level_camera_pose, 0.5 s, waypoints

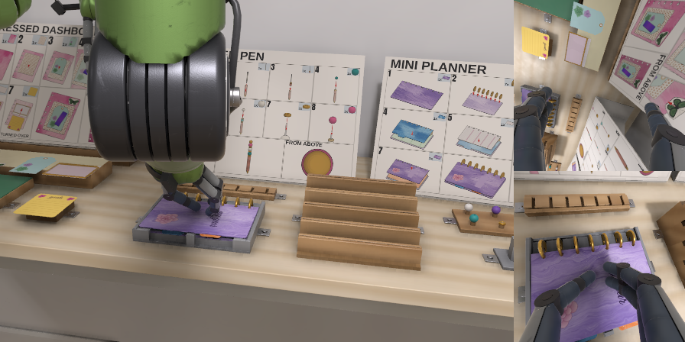R -87 390 857, 32 82 47, 94 -20 -29, 11, tips 0 -14 145, 12 14 147, -12 15 146. L -319 187 1126, 8 100 -3, -5 3 100, 126, tips 0 75 145, 12 -74 147, -12 -74 147. Base. Camera 434, 1 35 94, 100 -3 0
R478598464532582547594480471011t500500500i500500500m500500500 L420547531508600497495503600126t500500500i500500500m500500500 B500500500

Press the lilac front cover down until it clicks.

R482582462525583550596487474058t500472500i500525500m500523501 L421547532508600497495503600126
